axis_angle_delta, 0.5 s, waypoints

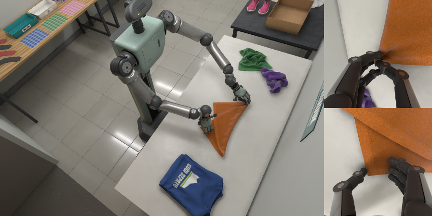R 576 -102 819, 3 -5 -100, 89 -45 5, 50, tips 0 -35 145, 23 33 147, 0 33 146, -23 33 147. L 748 245 842, 65 3 -76, -76 -1 -65, 0, tips 0 3 143, 23 1 142, 0 -15 149, -23 8 141. Base. Camera 873 -750 2266, -39 37 -84, 82 56 -14

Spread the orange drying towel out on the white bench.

right position: 0.4 -0.2 -0.3; rotation: 0.47 0.18 -0.87 0.2; gripper: 3.9; thumb: 0.0 0.5 0.0; index: 0.0 -0.6 0.0; middle: 0.0 -0.6 0.0; ring: 0.0 -0.6 0.0
left position: 0.0 -0.1 0.0; rotation: 0.50 0.80 -0.34 0.1; gripper: 0.0; thumb: 0.0 -1.9 -1.2; index: 0.0 0.2 -0.1; middle: 0.0 2.2 -0.9; ring: 0.0 0.0 -0.1
base: 0.0 0.0 0.0
